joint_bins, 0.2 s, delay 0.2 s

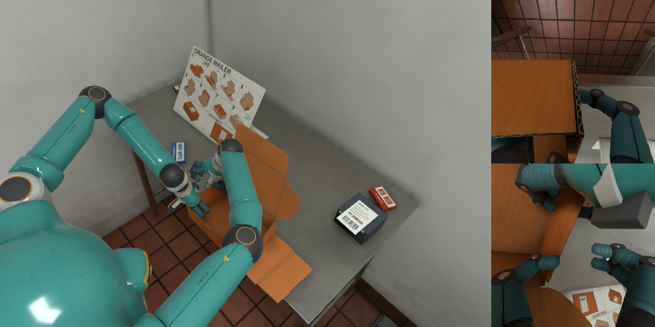R joints 97 13 -68 55 99 -73 -61, 503 166 83, -12 41 -91, -46 79 41, 41, tips 0 -26 122, 12 32 131, -12 32 131. L joints 101 59 -103 121 65 -59 1, 447 143 10, 30 -4 -95, 3 100 -3, 5, tips 0 9 127, 12 -14 131, -12 -13 130. Torso joints 463. Base. Camera 115 -438 972, 46 49 -74, 74 -67 2

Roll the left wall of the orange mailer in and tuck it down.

128 128 128 128 128 128 128 141 128 127 128 128 128 128 128 128 128 128 128 128 128 128 128 128 0 128 128 128 128 128 128 128 128 128 128 128 128 128
